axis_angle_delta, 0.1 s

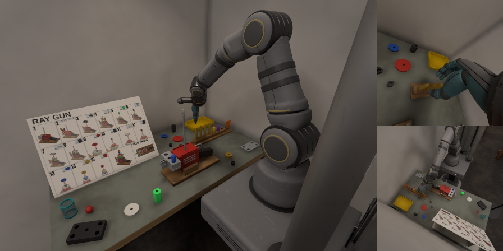R 525 -75 150, 1 1 -100, 77 -63 0, 34, tips 13 16 104, 20 63 106, 6 63 105. Base. Camera -94 408 507, 73 -52 -45, -59 -81 -3

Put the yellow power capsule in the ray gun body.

position: 0.0 -8.3 -1.9; rotation: -0.09 0.02 1.00 6.0; gripper: 3.4; thumb: 0.0 0.0 0.0; index: 0.0 0.1 0.0; middle: 0.0 0.0 0.0
base: 0.0 0.0 0.0
